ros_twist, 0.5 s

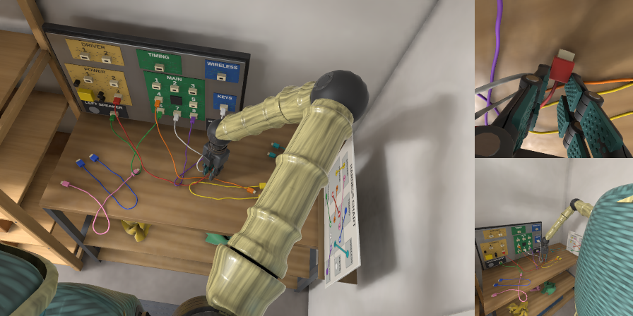R 659 -341 799, -5 12 -99, -80 -60 -3, 21. Camera 34 -214 1954, 49 -17 -85, -21 -98 8

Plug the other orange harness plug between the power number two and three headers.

twist: {linear: {x: -0.070, y: -0.018, z: 0.019}, angular: {x: 0.49, y: 0.22, z: -0.97}}
gripper: {position: 0.000}
